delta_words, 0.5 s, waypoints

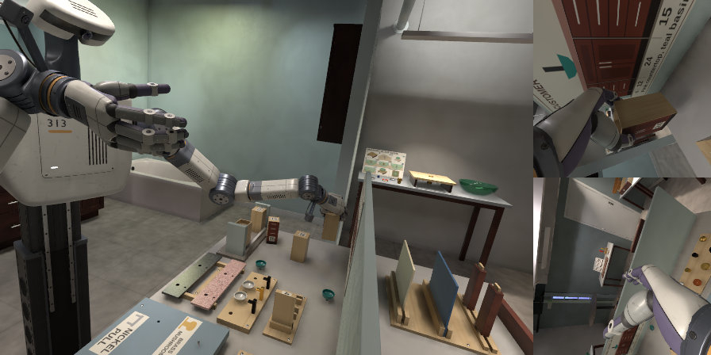R -146 14 440, 88 -12 46, 46 43 -78, 96, tips 15 -12 123, 21 106 124, 4 106 125, -13 107 122, -28 104 102. L 313 394 1075, 18 65 74, -97 0 23, 49, tips 16 -14 125, 24 -79 126, 7 -79 126, -10 -43 56, -22 -42 51. Base. Camera 579, 3 24 97, 99 -11 0

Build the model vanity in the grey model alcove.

R right 0 L left 69 up 79 away 19 ccw 1 close 15t501470493i498515498m500515496r500500500l500500500 B500501500
